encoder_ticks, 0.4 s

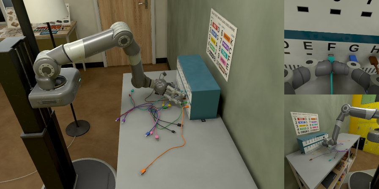R joints -11 70 20 100 49 -79 87, 759 226 73, 94 -3 -34, -3 -100 3, 0, tips 0 -11 158, 30 99 174, 0 9 161, -30 99 174. Torso joints 890. Base. Camera 510 -1015 893, 0 83 -55, 100 -4 -5
1926,2840,2277,3188,2609,1148,3041,0,0,-11,158,30,99,174,0,9,161,-30,99,174,890,0,0,2048

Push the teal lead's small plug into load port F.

1928,2843,2274,3171,2600,1165,3031,0,0,-8,157,30,106,171,0,2,158,-30,106,170,890,0,0,2048
